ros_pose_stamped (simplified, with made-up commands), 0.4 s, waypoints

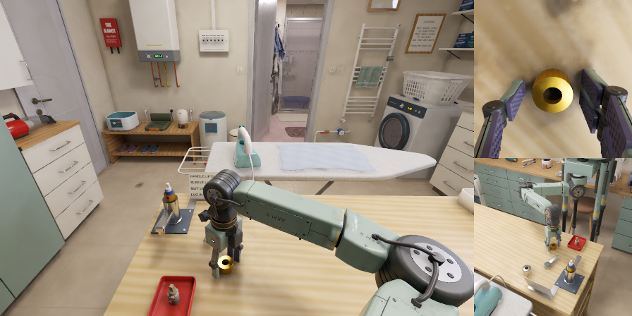R 651 41 20, 0 1 -100, 78 -63 0, 62. Camera 248 2 547, 89 2 -45, 2 -100 0
pose: {position: {x: 0.6506, y: 0.0411, z: 0.0202}, orientation: {x: -0.902, y: -0.431, z: -0.003, w: 0.002}}
gripper: {position: 0.0621}

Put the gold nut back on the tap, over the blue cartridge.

pose: {position: {x: 0.6505, y: 0.0411, z: 0.0200}, orientation: {x: -0.902, y: -0.431, z: 0.000, w: 0.000}}
gripper: {position: 0.0221}
